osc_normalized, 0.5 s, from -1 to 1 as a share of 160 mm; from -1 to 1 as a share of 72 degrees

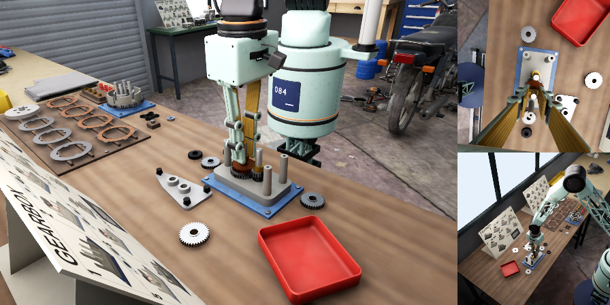R 643 243 910, 0 0 -100, 100 1 0, 22. Base. Camera 1080 636 1245, -61 -61 -50, -69 72 -3

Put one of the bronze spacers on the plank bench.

[0.170, 0.140, 0.359, 0.000, 0.000, 0.000, 1.00, 0.000, 0.000, 0.000]
